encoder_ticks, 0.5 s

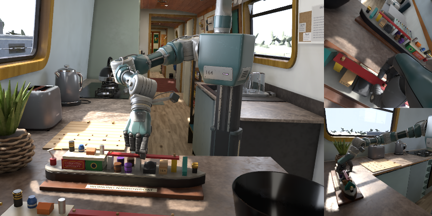R joints 72 24 -84 81 57 -52 31, 639 43 88, 0 3 -100, 85 53 2, 5, tips 18 33 106, 18 62 107, 6 45 63, -10 42 56, -22 42 51. Torso joints 809. Base. Camera 1281 546 419, -80 -56 -21, -58 82 4
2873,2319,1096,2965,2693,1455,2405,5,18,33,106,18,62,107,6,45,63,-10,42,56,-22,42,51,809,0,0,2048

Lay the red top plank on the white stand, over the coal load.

2873,2322,1097,2972,2692,1448,2408,9,18,30,106,18,64,107,6,45,63,-10,43,56,-22,42,52,809,0,0,2048
